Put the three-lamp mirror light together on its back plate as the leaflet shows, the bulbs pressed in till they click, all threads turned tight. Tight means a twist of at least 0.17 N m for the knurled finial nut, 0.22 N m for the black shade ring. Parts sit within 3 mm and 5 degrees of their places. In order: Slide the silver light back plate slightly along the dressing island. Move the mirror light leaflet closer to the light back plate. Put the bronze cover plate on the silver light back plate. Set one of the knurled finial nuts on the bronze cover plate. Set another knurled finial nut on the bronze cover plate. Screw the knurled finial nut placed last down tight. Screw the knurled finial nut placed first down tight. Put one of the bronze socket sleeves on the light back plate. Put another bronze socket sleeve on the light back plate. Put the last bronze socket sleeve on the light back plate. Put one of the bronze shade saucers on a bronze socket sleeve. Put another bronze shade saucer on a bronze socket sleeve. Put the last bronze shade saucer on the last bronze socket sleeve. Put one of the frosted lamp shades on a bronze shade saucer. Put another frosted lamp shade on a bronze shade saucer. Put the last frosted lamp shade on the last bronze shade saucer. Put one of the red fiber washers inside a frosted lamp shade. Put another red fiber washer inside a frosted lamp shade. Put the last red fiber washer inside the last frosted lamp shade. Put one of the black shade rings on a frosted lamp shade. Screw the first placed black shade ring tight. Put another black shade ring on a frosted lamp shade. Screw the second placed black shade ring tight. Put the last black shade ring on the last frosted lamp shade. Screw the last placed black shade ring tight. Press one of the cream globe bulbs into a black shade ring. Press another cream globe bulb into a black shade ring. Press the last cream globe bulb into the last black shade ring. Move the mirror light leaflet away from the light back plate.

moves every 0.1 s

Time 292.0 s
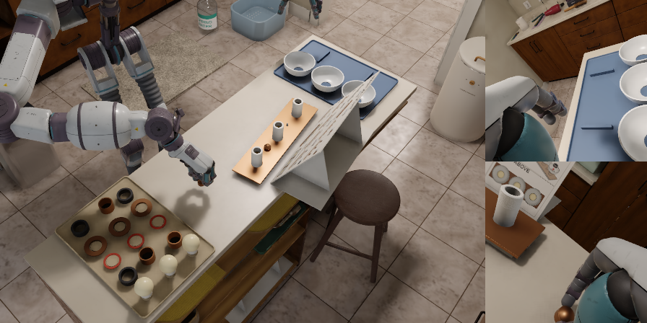C551 R467802479500600500587500450009t522537653i523579655m509555583e327738483 L554767657500600500401500514119t522514652i534370653m509370655e483716768

R533492547500494500500e534501498
R534492547500494500500t500503500e537502499
R533493547500494501500e538503500
R532492548500494500500e540503502
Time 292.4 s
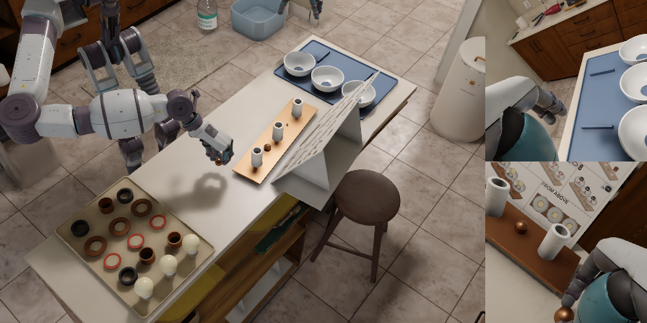C551 R479800496500600500590500457009t522537653i523579655m509555583e342739483 L555767657500600500401500514119t522514652i534370653m509370655e483716768

R533492548500494500500e540503503
R533492548500494500500e542503505
R533494548500494500500t500504499i501496499e543502506
R534493547500494500500e544501508
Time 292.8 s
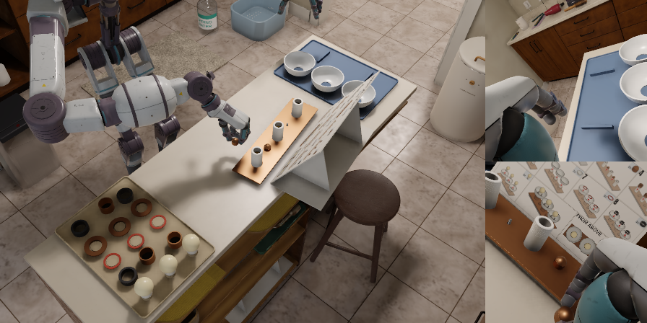C551 R494796518500600500594500465009t522537653i524578655m509555583e359740484 L555767657500600500401500514119t522514652i534370653m509370655e483716768

R535493546500493500500e545501510
R536492545500493499500e546500512
R538492543500493499500e546499514
R541493540501493500500e548498516
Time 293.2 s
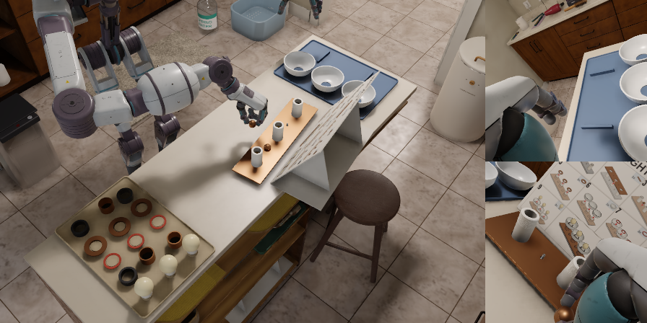C551 R510793536500600500597500475009t522537653i524578655m509555584e378740489 L554767657500600500401500514119t522514652i534370653m509370655e483716768

R546492534501493500500e549497519
R550494526500495499500t500505499i500495499e548497521
R553495512500495499500t500506499i500494499m500500499e544495522
R551499500500495499500t501507498i501493498m500500497
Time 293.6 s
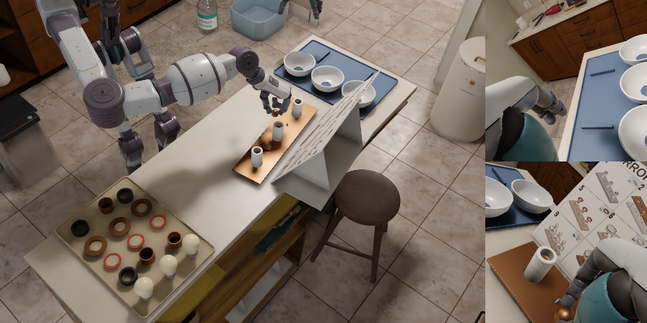C551 R531791545499600500599501483008t521538653i523578655m509555583e399738497 L555767657500600500401500514119t522514652i534370653m509370655e483716768

R539506494500496499500t501508498i501492498
R524513494i501491498m500501497
R511511496t501509498
hold
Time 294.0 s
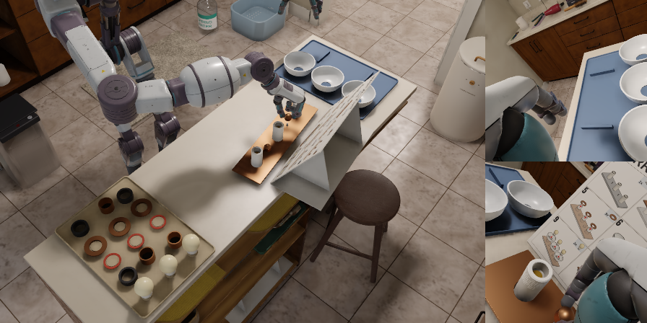C551 R540795543499600500599501486008t521538653i523578655m509556580e407739503 L555767657500600500401500514119t522514652i534370653m509370655e483716768

Rt501507498i501493498m500500499
Rt501504499i501496499
Rt501503499m500499502
Rm500499503
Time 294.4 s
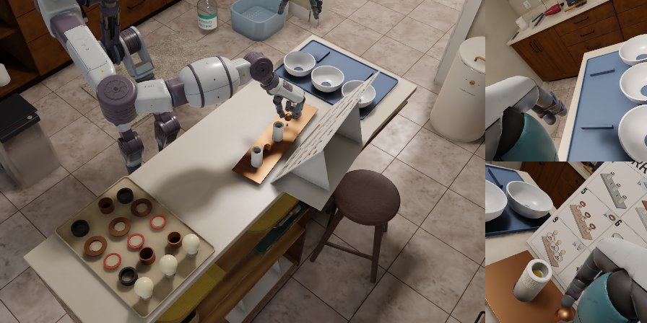C551 R540795543500600500599500485009t522537653i524578655m509555580e407739503 L555767657500600500401500514119t522514652i534370653m509370655e483716768

Ri500497499m500499503
Rm500500502
hold
hold
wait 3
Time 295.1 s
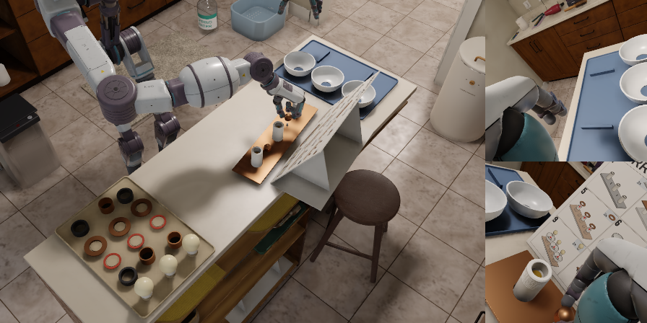C551 R540795543500600500599500485009t522537653i523578655m509555583e407739503 L555767657500600500401500514119t522514652i534370653m509370655e483716768

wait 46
R500507499
R500514499
R499516500
R500512501
